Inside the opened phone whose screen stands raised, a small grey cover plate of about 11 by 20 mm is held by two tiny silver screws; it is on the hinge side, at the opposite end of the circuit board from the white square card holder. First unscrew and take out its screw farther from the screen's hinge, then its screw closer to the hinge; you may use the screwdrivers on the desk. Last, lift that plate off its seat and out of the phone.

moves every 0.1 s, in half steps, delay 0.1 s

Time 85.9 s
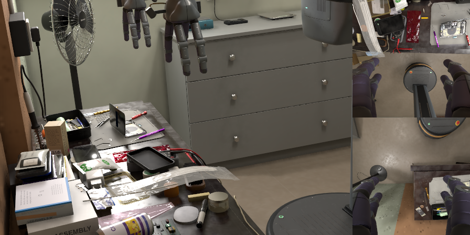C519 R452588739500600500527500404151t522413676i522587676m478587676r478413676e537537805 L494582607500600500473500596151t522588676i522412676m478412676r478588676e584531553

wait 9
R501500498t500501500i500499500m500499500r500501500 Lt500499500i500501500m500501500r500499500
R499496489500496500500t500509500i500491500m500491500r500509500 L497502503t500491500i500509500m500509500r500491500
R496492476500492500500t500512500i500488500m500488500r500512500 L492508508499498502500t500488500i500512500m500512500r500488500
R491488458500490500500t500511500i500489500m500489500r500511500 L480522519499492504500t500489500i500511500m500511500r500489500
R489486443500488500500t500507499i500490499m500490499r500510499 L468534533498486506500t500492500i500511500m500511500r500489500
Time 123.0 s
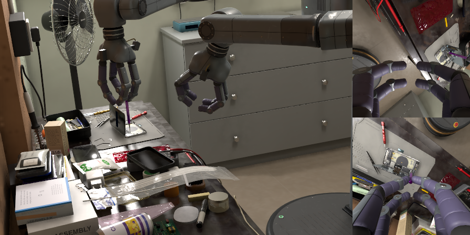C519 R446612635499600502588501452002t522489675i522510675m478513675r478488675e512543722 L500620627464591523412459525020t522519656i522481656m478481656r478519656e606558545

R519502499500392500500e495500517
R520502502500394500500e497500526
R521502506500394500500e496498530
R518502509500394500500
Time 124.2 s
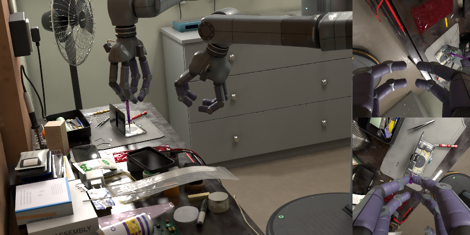C519 R453612637498600500562501578002t522489675i522510675m478513675r478488675e510543730 L500620627464591523412459525020t522519656i522481656m478481656r478519656e606558545

R500494500
R500492500
R500488500
hold
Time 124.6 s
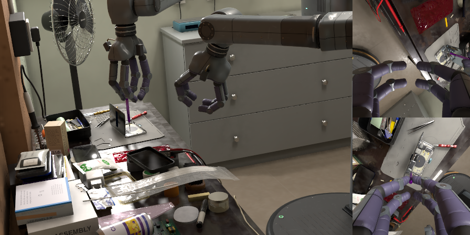C519 R453610637498600500563501578002t522489675i522510675m478513675r478488675e510542730 L500620627464591523412459525020t522519656i522481656m478481656r478519656e606558545

hold
hold
hold
R499492496500542500500e502492494
R499484489500584500500e502488484
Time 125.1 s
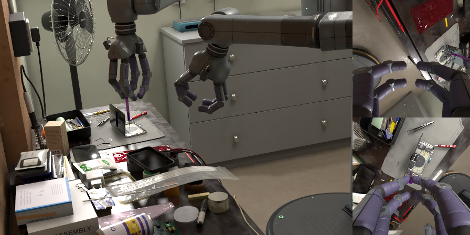C519 R453609637498600500566501575002t522489675i522510675m478513675r478488675e510542730 L500620627464591523412459525020t522519656i522481656m478481656r478519656e606558545

R505488483500598500500e503494480
R512498478500596500500e503502480
R516502480498596499500e500502484
R517504482498596499500e502502492
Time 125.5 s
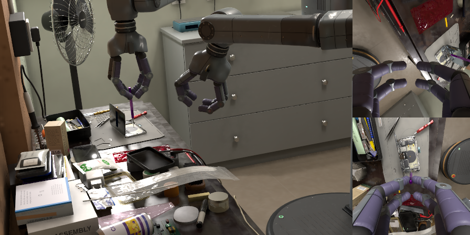C519 R455608633499600501599501513002t522489675i522510675m478513675r478488675e511541726 L500620627464591523412459525020t522519656i522481656m478481656r478519656e606558545

R516504486500596500500e501502488
R516506488500596500500e501504490
R515510492500596500500e501506496
R507516498500596500500e501510498
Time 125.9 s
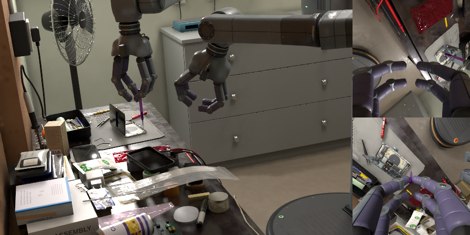C519 R458609630499600502577502436002t522489675i522510675m478513675r478488675e511542724 L500620627465591523412459525020t522519656i522481656m478481656r478519656e606558545

R497518503498598499500e499510498
R496518505498570499500e498510499
R497510503500530500500
R500506500
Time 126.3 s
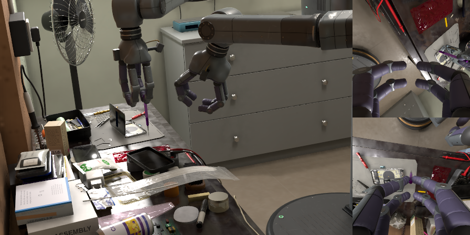C519 R458613631500600501536501407002t522489675i522510675m478513675r478488675e511544724 L500620627464591523412459525020t522519656i522481656m478481656r478519656e606558545

R501502498
R502502499
R503502497
R504502495
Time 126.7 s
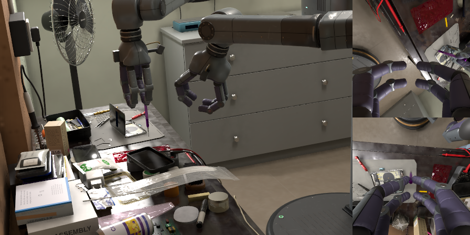C519 R458613630500600501536501407002t522489675i522510675m478513675r478488675e511544724 L500620627464590523412459525020t522519656i522481656m478481656r478519656e606558545

R504502495
R502498494
R502496494
R501490496
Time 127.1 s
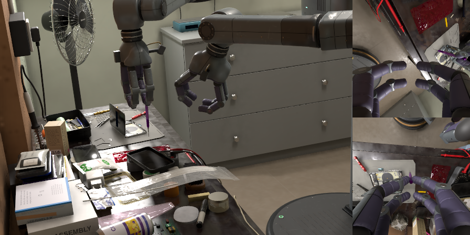C519 R459613629500600501536501407002t522489675i522510675m478513675r478488675e512544723 L500620627464591523412459525020t522519656i522481656m478481656r478519656e606558545

R503482497
R502484499
hold
hold
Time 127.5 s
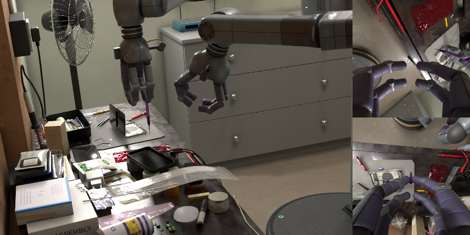C519 R459610628500600501536501407002t522489675i522510675m478513675r478488675e511543723 L500620627464591523412459525020t522519656i522481656m478481656r478519656e606558545

R493498510498542501500
R487498523498586501500e496496528
R485496533498600501500
R486496536498602501500
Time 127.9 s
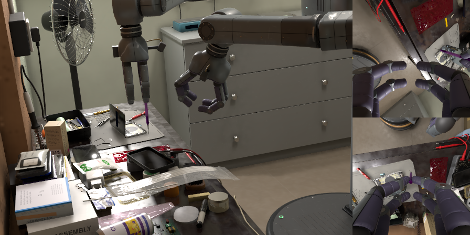C519 R457610632499600500496500400002t522489675i522510675m478513675r478488675e511543727 L500620627464591523412459525020t522519656i522481656m478481656r478519656e606558545

R488498536496602501500
R490496535495600503500e495498540
R493496531496598501500e497496534
R497496526494598500500e499500535
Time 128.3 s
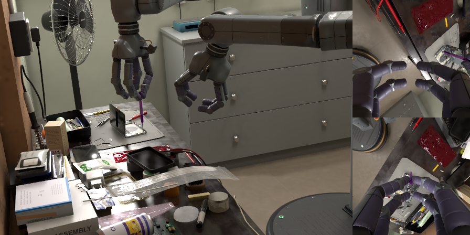C519 R455609640497600498422497438002t522489675i522510675m478513675r478488675e510543736 L500620627464591523412459525020t522519656i522481656m478481656r478519656e606558545

R498498522494598500500e498504529
R498498520494596500500e500506529
R500500516494596500500e500502523
R499502512494596498500
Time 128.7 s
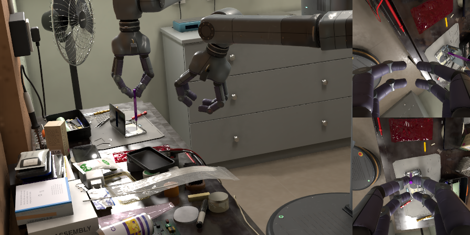C519 R454609644495600496400495497002t522489675i522510675m478513675r478488675e510544742 L500620627464591523412459525020t522519656i522481656m478481656r478519656e606558545

R497502503494596498500
R494506498492596500500
R494508492492598500500e500508494
R495510488492600498500e499504483
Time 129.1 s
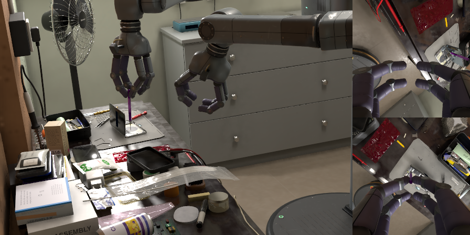C519 R453610644493600496424497565002t522489675i522510675m478513675r478488675e510546742 L500620627464591523412459525020t522519656i522481656m478481656r478519656e606558545

R499508483492600498500e500504484
R503506482492598498500
R504502487494574498500
R502500494498536499500
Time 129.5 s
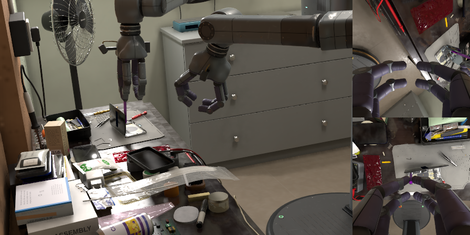C519 R453612641492600496487503599002t522489675i522510675m478513675r478488675e510548739 L500620627464591523412459525020t522519656i522481656m478481656r478519656e606558545

hold
hold
hold
R500502500
R500506500
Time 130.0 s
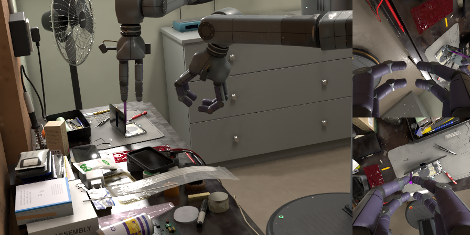C519 R453611640491600497496503600002t522489675i522510675m478513675r478488675e510548738 L500620627464591523412459525020t522519656i522481656m478481656r478519656e606558545

R500506500
R500506500
hold
hold
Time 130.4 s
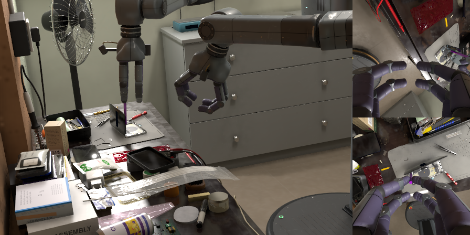C519 R453612640491600497495503600002t522489675i522510675m478513675r478488675e510548738 L500620627464591523412459525020t522519656i522481656m478481656r478519656e606558545

R498502508502458501500
R494502515506418502500e499494512
R493502517508404502500e499490512
R491502516508404502500e499490510
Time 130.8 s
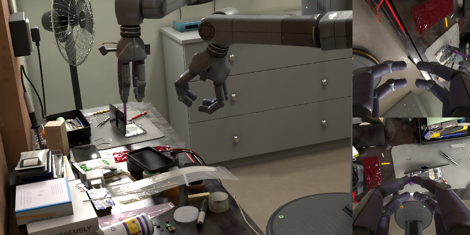C519 R452612642491600496458500591002t522489675i522510675m478513675r478488675e510547740 L500620627464591523412459525020t522519656i522481656m478481656r478519656e606558545

R488502513508406502500e499494504
R485502510508406502500e499494498
R483502508508406502500e501494498
R482502505508406502500e499494489
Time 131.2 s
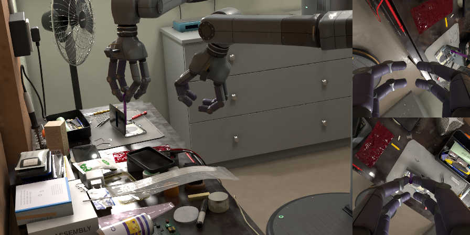C519 R449612645492600496409495540002t522489675i522510675m478513675r478488675e510545741 L500620627464591523412459525020t522519656i522481656m478481656r478519656e606558545

R483502501508406502500e500498485
R484502498508406502500e500496484 L500500500
R485502496507406504500e499494483
R484500491507406504500e500496479 Le500500500
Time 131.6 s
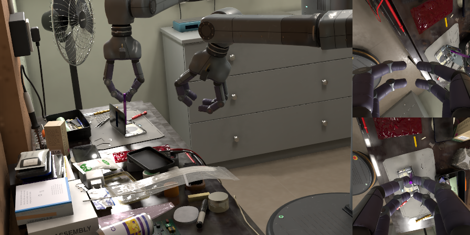C519 R445612645493600496408492462002t522489675i522510675m478513675r478488675e510544738 L500620627464591523412459525020t522519656i522481656m478481656r478519656e606558545

R486500490508406502500e501498473
R487502488508406502500e502496471
R492502485507404504500e501494475
R494500484507404504500e502494478
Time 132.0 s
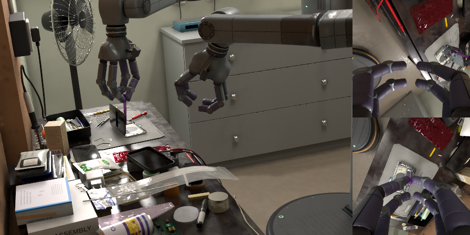C519 R443612643494600496448494415002t522489675i522510675m478513675r478488675e510543732 L500620627464591523412459525020t522519656i522481656m478481656r478519656e606558545

R497502482507402504500e501500473
R499502481507402504500e501498473
R503502482507400504500e502494480
R507502483507398504500
